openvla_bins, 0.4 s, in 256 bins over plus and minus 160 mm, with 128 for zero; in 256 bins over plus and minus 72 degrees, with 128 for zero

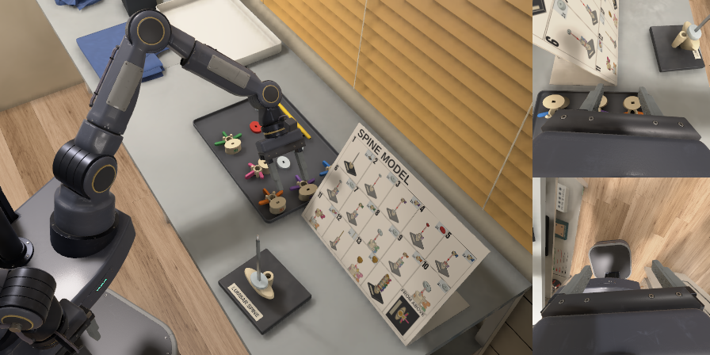R -336 314 968, 0 65 76, -53 65 -55, 110. L 65 7 1430, 31 93 19, -89 35 -30, 63. Base. Camera 1981, -1 -65 -76

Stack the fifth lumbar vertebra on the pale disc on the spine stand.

128 128 128 128 128 128 255 161 130 166 128 129 129 146 128 128 128
